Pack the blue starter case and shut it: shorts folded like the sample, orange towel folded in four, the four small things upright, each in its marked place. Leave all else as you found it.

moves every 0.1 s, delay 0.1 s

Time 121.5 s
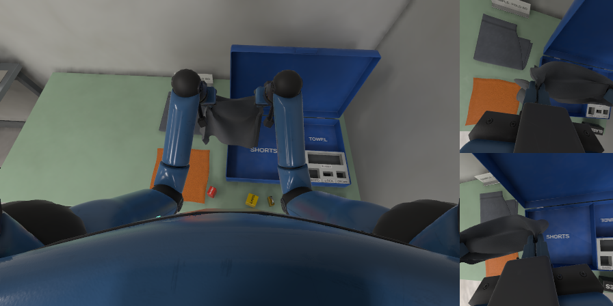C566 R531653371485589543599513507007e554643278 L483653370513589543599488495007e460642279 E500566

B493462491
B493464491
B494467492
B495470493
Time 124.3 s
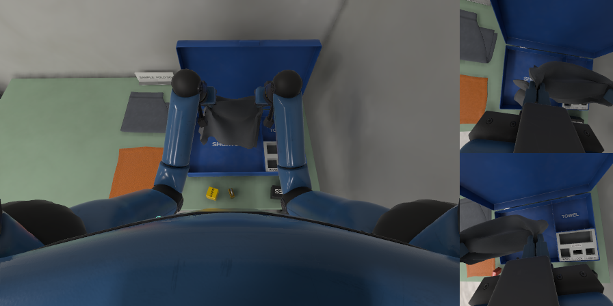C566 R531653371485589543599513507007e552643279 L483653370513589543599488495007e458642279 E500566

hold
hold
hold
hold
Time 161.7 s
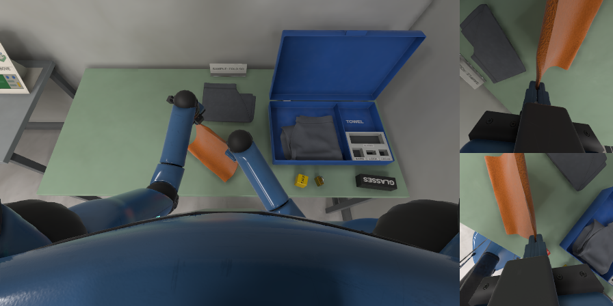C566 R511693341500596529564478574003e553648257 L467693378499596529436522426006e455641282 E500566

R511519513497500500500 L511518513497500500500
R512518513497500500500 L511518514498500500500
R512518513497500500500 L512518514498500500500
R512519513497500500500 L512519514497500500500
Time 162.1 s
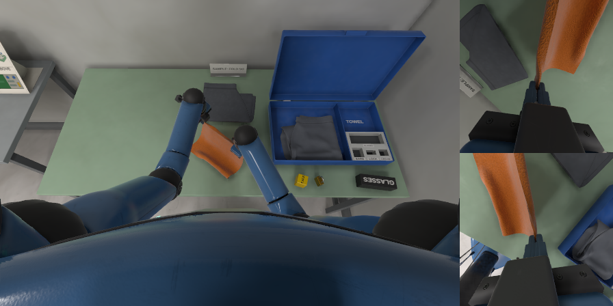C566 R517702347500597524564482575003e552647261 L472702384499597524436518425006e458637291 E500566

R511518513497500500500 L511518514
R510517512498500500500 L510516512498500500500
R506510507 L506510506
hold
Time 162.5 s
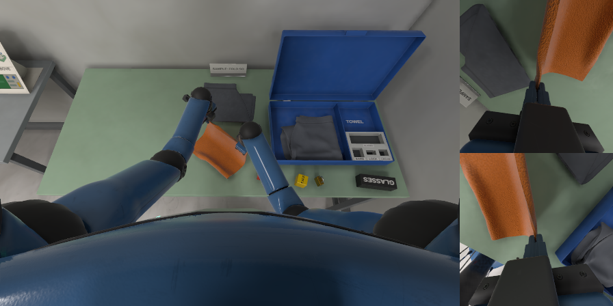C566 R520709352500598521564484575003e551646265 L476709389499598521436516425006e461630301 E500566

R500499499 L500499499
hold
hold
R500500500499500500500
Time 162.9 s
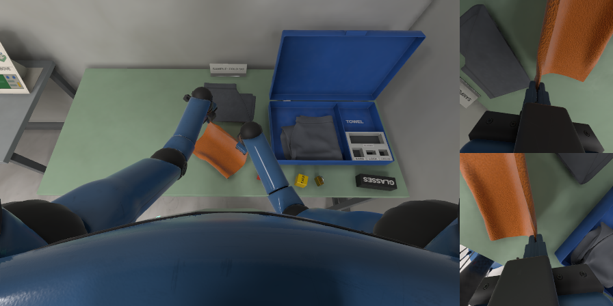C566 R521709353500598521564484575003e551646266 L476708389500598521436516425006e461630301 E500566

hold
hold
L500500500
hold
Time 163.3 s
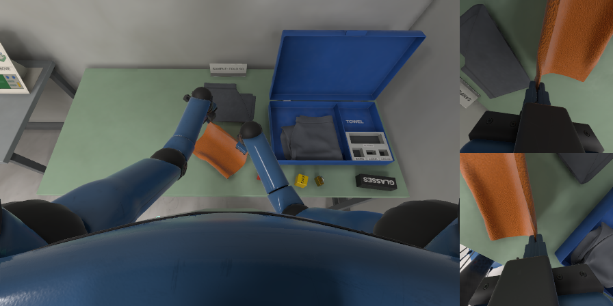C566 R521709352500598521564484575003e551646266 L476709389499598521436516425006e461630301 E500566

R503499501502500500500 L502499501501500500500
R507500504505500500500 L507500504504500500500
R511501506507500500500 L511501507507500500500
R512501507508500500500 L512500507508500500500
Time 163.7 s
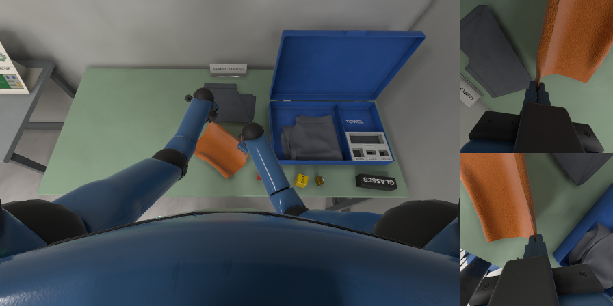C566 R523709354500596527564480574003e552647264 L479709391500596527436520426006e462631300 E500566

R512500508508500500500 L511499507509500500500
R512500507508500500500 L511500508509500500500
R511500507508500500500 L511501508508500500500
R511500507508500500500 L511500507508500500500
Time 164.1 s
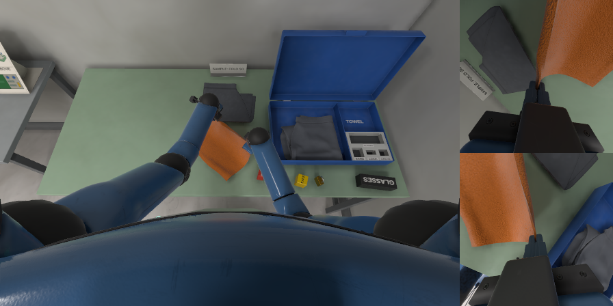C566 R528709358499592538564471571003e554647260 L484709394499592539436529429006e464632298 E500566

R509500506506500500500 L509500506507500500500
R505499503503501500500 L505500503
hold
R500500499501500499500
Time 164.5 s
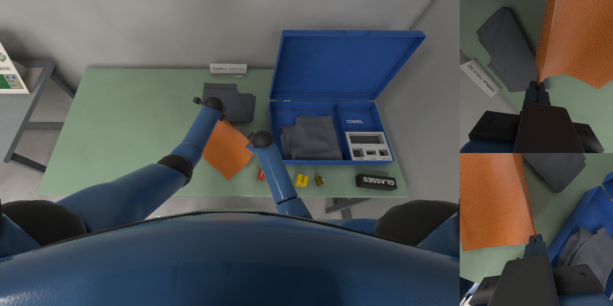C566 R531709359499590543564467569003e555648258 L487709396499590544436533431006e465632297 E500566

hold
hold
hold
hold
R495501495499502500500 L496501497499502499500
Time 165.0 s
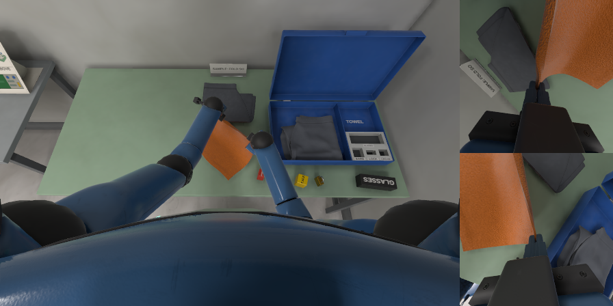C566 R531709359500590544564466569003e555648257 L487709396499590544436534431006e465632297 E500566

R489502489498504500500 L492502494498504499500
R486503487498504499500 L491503492498504499500
R486503487498504499500 L491503492499504499500
R487503487498504499500 L491503492498504499500
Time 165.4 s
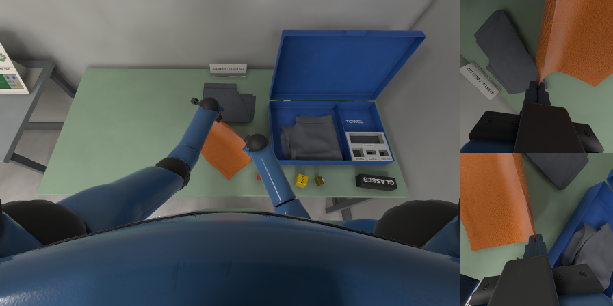C566 R526710355503591542567467567003e554648256 L484710393503591542433533433006e462635294 E500566

R487503488498504499500 L491503493498504499500
R487503488498504499500 L491504492498504499500
R487503488498504499500 L492504492498504499500
R488506489498503498500 L491506492499503498500
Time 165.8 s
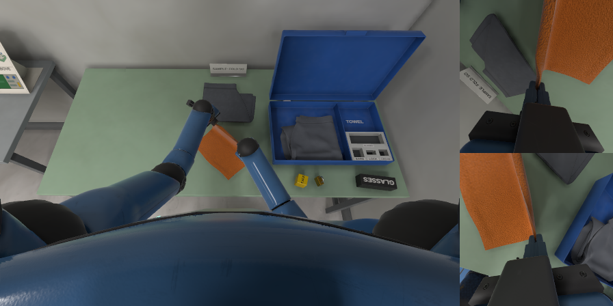C566 R520712349507592539571468563003e553648256 L480712390507592539430532437006e459636291 E500566

R490509490 L490509491499501498500
R490510490500501497500 L490509490500501497500
R490510490500501497500 L490509490500501497500
R490510490500501497500 L489510490500501497500
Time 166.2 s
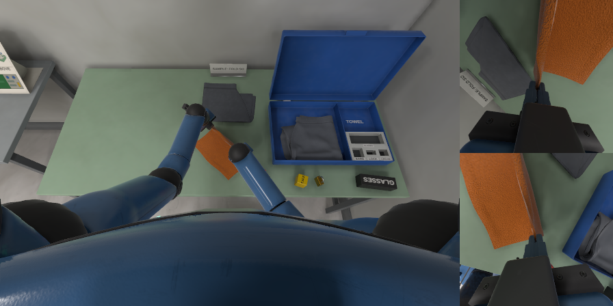C566 R516716345511592537571466562003e552648257 L475716385512592537429534438006e456639287 E500566

R490509490500501497500 L490510491500501497500
R490509490499501497500 L490510490500501497500
R490510490499501497500 L490510491500500497500
R490511491500501496500 L491511491500500496500
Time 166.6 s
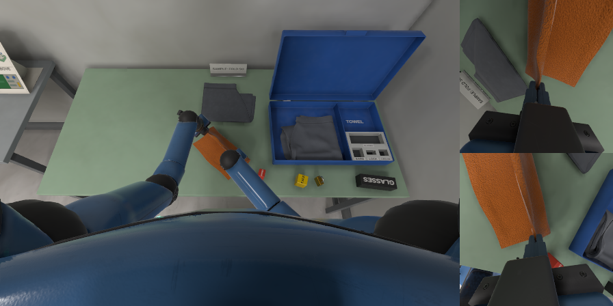C566 R511720340516592537570463561003e550647258 L471720381516591537430537439006e453641284 E500566

R492512492501501496500 L492512491501501496500
R492512493501501496500 L492512492501501496500
R492512492501500496500 L492512492501501496500
R492512492501500496500 L492512492502501496500
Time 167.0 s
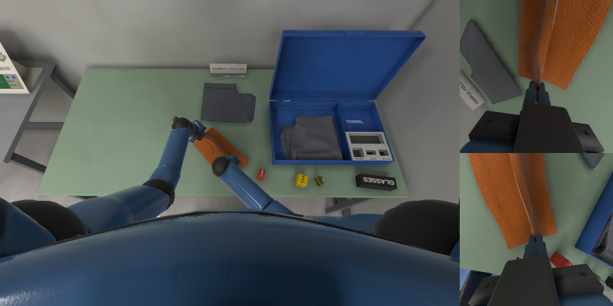C566 R507726337522590537568458560003e546647260 L467725378522590538432542440006e451642282 E500566

R492512493502501496500 L492513491501501496500
R493511494501501497500 L493512493501500496500
R494511494500500497500 L494510495501500497500
R495510495500500497500 L495510495500500498500
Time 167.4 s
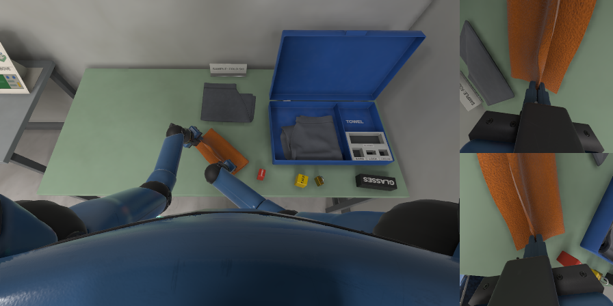C566 R504731334527588539566453559003e542646263 L464731374528588539434547441006e449642281 E500566

R495509495 L495509496500500498500
R497505497500500499500 L497505497
hold
R500500499
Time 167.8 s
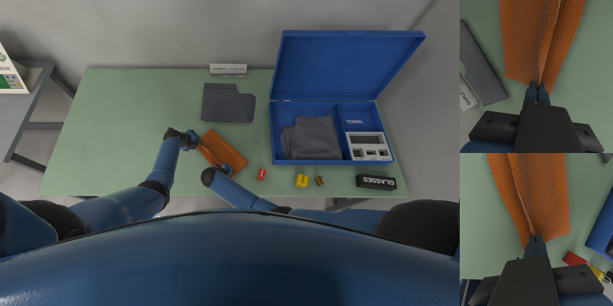C566 R503734332530587539565452559003e539645264 L463734373530587539435549442006e448642281 E500566

hold
L500500500
R499501498 L499501498
R497501496500500500515 L497502496500500500512
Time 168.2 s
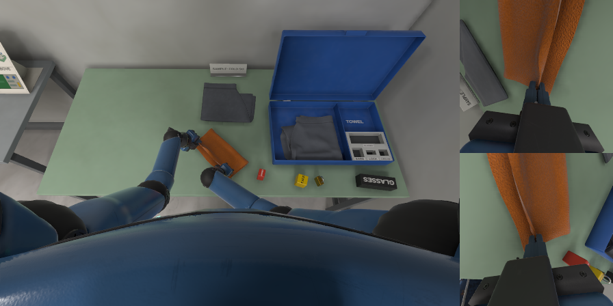C566 R502734332530587539565452559003e539645264 L462734373530587539435549442006e448642281 E500566

R496500496 L496500496
R496498497500500500522 L497498496500500500519
R496497496 L496497496
R496496495500500500517 L495497495500500500507
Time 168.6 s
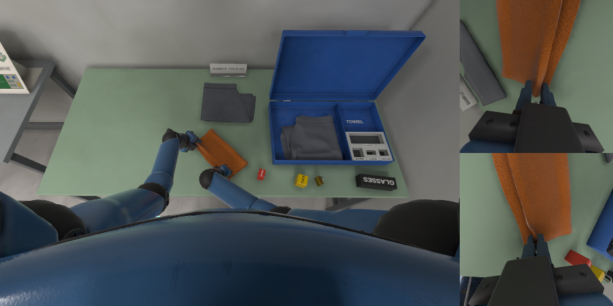C566 R501734330530587539565452559023e539645264 L461734371530587539435549442025e448643279 E500566

R496496495 L495496495
R495496495500500500504 L495496495499500500504
R494494494497500503500 L494494494496500503500
R493491493493500507500 L494490494494500507500
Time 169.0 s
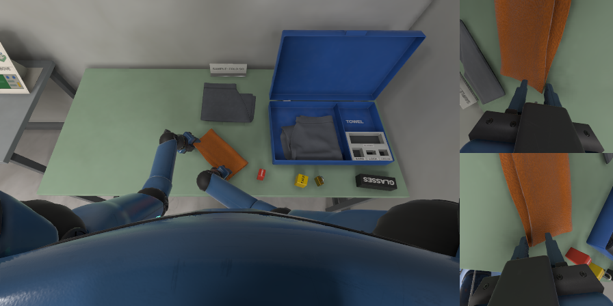C566 R498732328529588538565452559036e539645263 L459733369529588538435547441036e448644275 E500566

R496485495492499508500 L496485496493499508500
R498481498492499508504 L498482498492499508504
R500480499492499508500 L499480499492499508500
R499482500493499508500 L500481499492499508500
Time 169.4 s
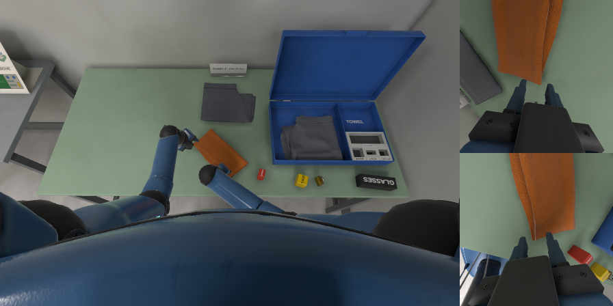C566 R497725326518595527569468565040e545647260 L457726367518594528431532436040e449644275 E500566

R500489500496500505500 L499488500
hold
L499500500500500500500
hold
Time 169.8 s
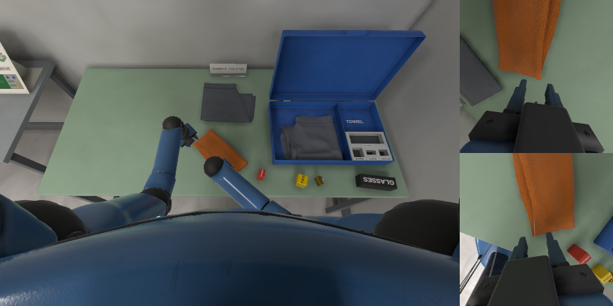C566 R497722326512597522571476567040e547647259 L457721367513597523430525433040e450644276 E500566

R500500500500499500500 L501500498499499500500
R505500503498494500500 L507500493498494500500
R510501506496488500500 L513500487496488501500
R512501507495485500500 L516500483495486501500
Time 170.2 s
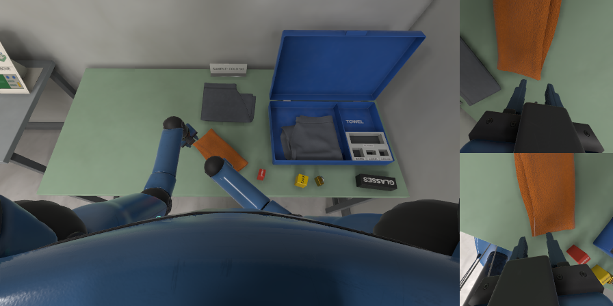C566 R498722327510597521566477572040e548647259 L459722365511597521434523428040e451644274 E500566

R511501506495485500500 L515499483495486501500
R511500506495485501500 L514500483495486500500
R511500507495485501500 L515500485495485500500
R511501507495486500500 L515501484495485501500
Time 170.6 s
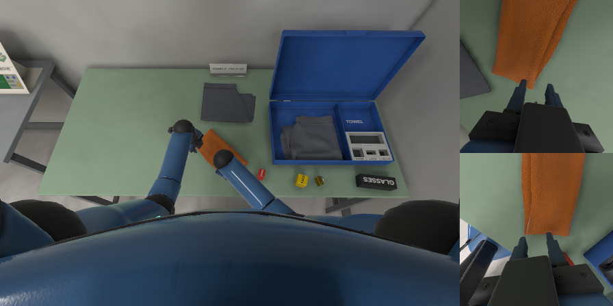C566 R503722330505599515547484587040e549647260 L465721358506599516452516414040e453645271 E500566

R511501507496486500500 L515500484495486501500
R512500507496485501500 L515500483495486500500
R512500506495485501500 L516500483495486500500
R511501506495485500500 L515499483495486500500
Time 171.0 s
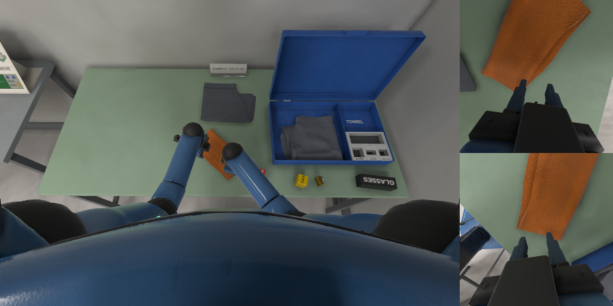C566 R508722333501600509527491596040e549647262 L472722350502600509472509404040e455646268 E500566

R511501506495485500500 L515499484495485500500
R511500507495485500500 L515500483495485501500
R511500506496486500500 L515501484495486501500
R508502506498487501500 L514503488498487499500
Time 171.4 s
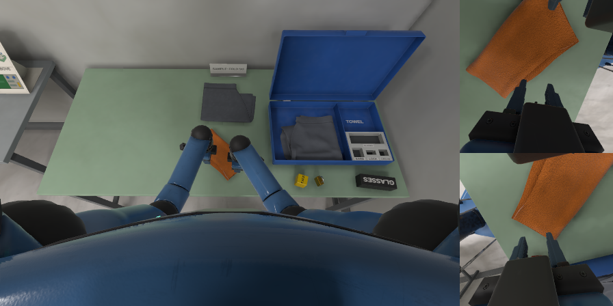C566 R513723336500600501504499600040e549646266 L479721343500600502494502400040e456646267 E500566

R505504506500487502500 L513504491501487499500
R504504505501487502500 L512505492502487499500
R503504505501488501500 L512504493502488499500
R503504505501488501500 L512505492502488499500
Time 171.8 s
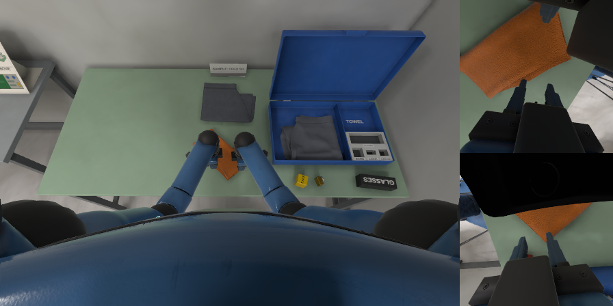C566 R515725339497600501484499599040e549646268 L485723339500600503515503401040e456646265 E500566

R503504505501488502500 L512505493502488499500
R503504505501488502500 L513505493502488499500
R503504505501488502500 L512505493502487499500
R504504505501488502500 L512505493502487499500
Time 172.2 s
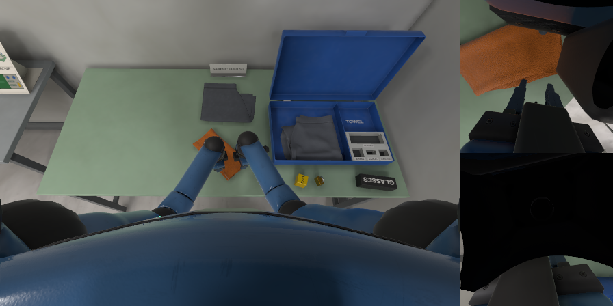C566 R517727341494600501466497594040e549645269 L491726336501600506533506406040e457647262 E500566

R504504505501487502500 L512505492502488499500
R503505505501487502500 L512505492502488499500
R503504505501488502500 L512505492501488499500
R503504505501488502500 L512505493502488499500
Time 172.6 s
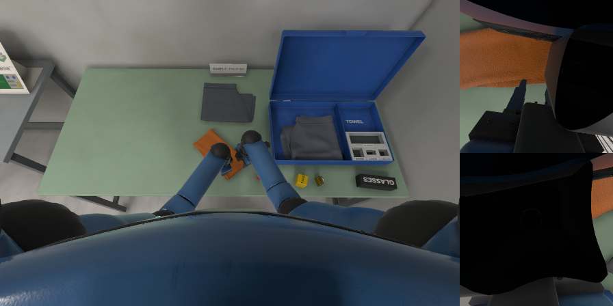C566 R518729343491600501448494585040e550645272 L496728333500600509551508414040e457647261 E500566

R503504506501488502500 L512505493502487499500
R503504505501488502500 L512505492502487499500
R503504504501489502500 L511504494502489499500
R502503502501493501500 L506503496501493499500
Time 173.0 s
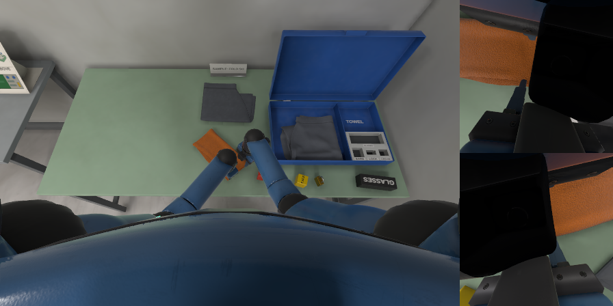C566 R520731346488599500433491574040e550644274 L501730329499599512567510426040e458647260 E500566

hold
hold
hold
hold
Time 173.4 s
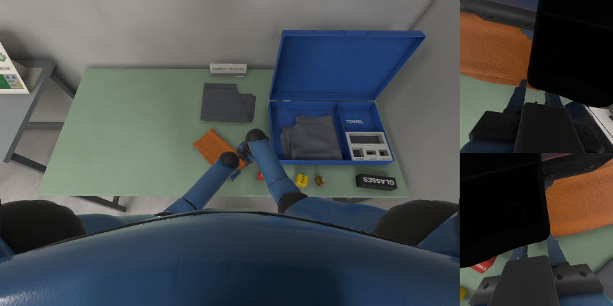C566 R520731346487599501430490571040e550644274 L502731329500599513570509429040e458647260 E500566

R501502499 L501502500
R502504497 L501505501
R502505496 L501505502
R502506497 L500505501
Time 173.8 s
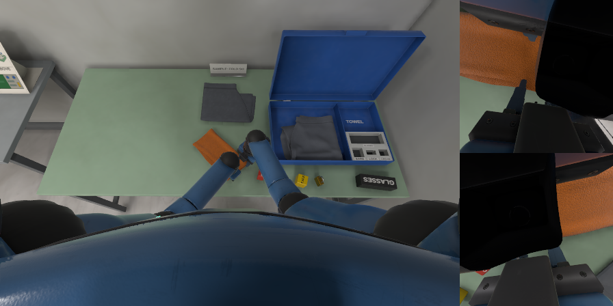C566 R521733345487599501431491571040e550644274 L502733329500599513570509429040e459647261 E500566

R501506498 L500505500
R500505500 L500505500
R500505500 L500505500
R500505500 L500505500
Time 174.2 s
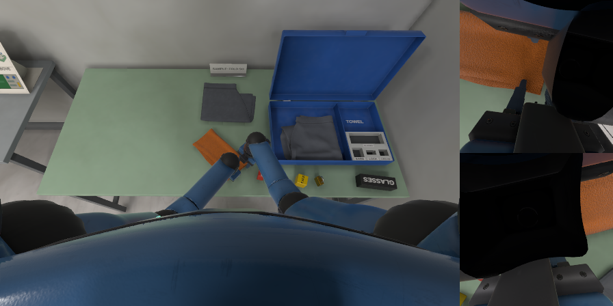C566 R521735345487599501431491571040e550644275 L503735329500599513570509429040e460647262 E500566

R500505500 L500506500
R500505500 L500505500
R500505500 L500505500
R500505500 L500505500
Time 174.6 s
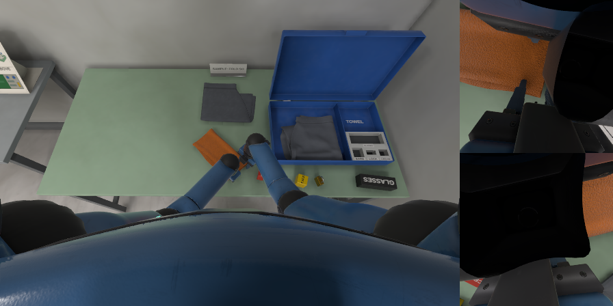C566 R521738345487599501431490571040e549644276 L503738329500599513570509429040e460646263 E500566

hold
R500502500 L500502499
hold
hold
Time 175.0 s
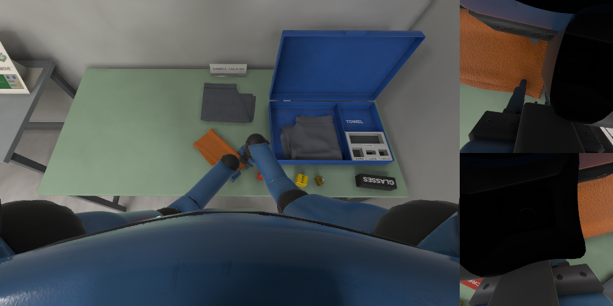C566 R521738345487599501431490571041e549644277 L503738330499599513570510429040e461646263 E500566

R500502500499500499495 L499502500499500500494
R499503501499500499490 L499502501499500499489
R498503501 L498502501
R499502501500500500493 L498502502500500500486
R499502501500500501500 L498503501500500501500
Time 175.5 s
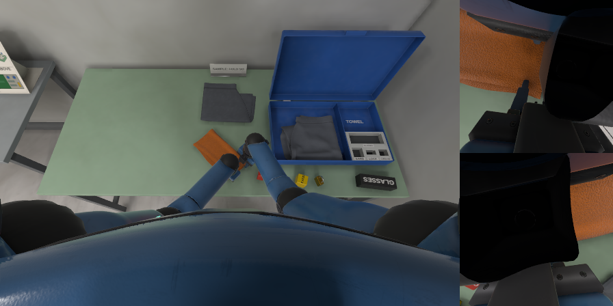C566 R520738346488599501431491571026e549643278 L502738331500599513570510429025e461646264 E500566

R499503501501500501495 L498503501500500501495
R498503502501500501500 L497503501501500501500
R499503501501500501495 L497503501501500502495
R498503502501500502500 L497503502501500502500
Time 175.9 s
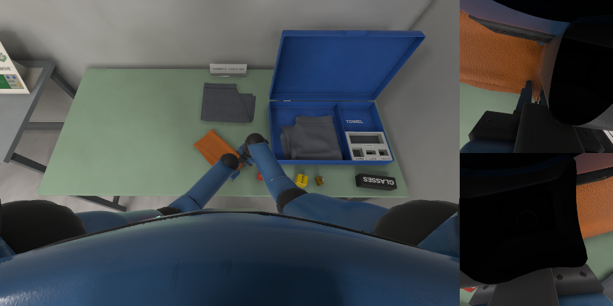C566 R519738347485599503431488571016e549643278 L501738331498599515570512429016e461646264 E500566

R498503501501500502494 L497503502501500502494
R498503502501500501500 L497503502501500501500
R499503501501500500497 L497503502501500501495
R498503501 L496502502
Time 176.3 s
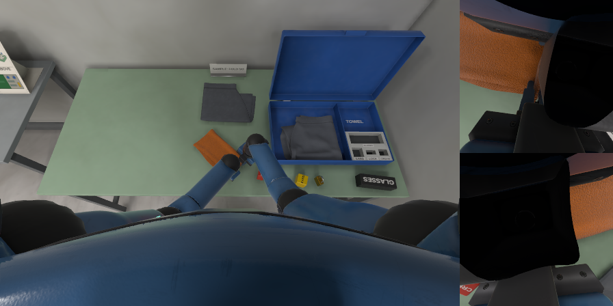C566 R518738348483598505431484571009e549643277 L501738332496598517569515429010e461646264 E500566

R499502501 L497503502
R499502501499500500500
R500503500499500500497 L498503500500500500497
R500503500
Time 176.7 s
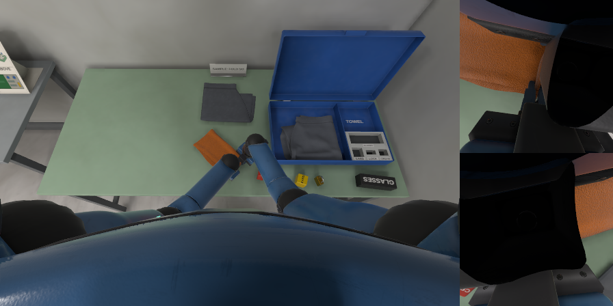C566 R518738348483598505431484571008e549643278 L500738333495598518569516429008e461646264 E500566

hold
L499504500
hold
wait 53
R499493501 L497494502
